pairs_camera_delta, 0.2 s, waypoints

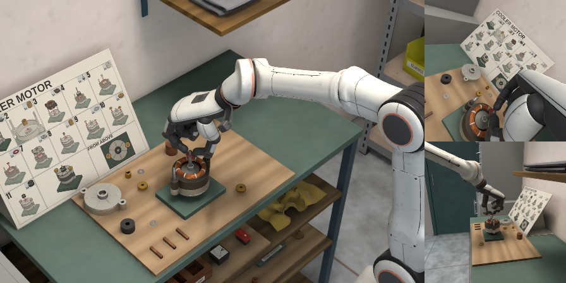R -52 29 1721, -3 74 67, -92 -29 28, 2, tips 24 49 155, 25 82 157, 10 63 95, -14 59 85, -30 57 77. Camera 1325, 2 -74 -67

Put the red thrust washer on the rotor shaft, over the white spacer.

position x=-1 y=+22 z=+20 grip=-2 thumb thumb_x=+0 thumb_y=+3 thumb_z=-1 index index_x=+1 index_y=-3 index_z=-2 middle middle_x=+0 middle_y=+0 middle_z=+0 ring ring_x=+0 ring_y=+0 ring_z=-1 little little_x=+1 little_y=+0 little_z=+0
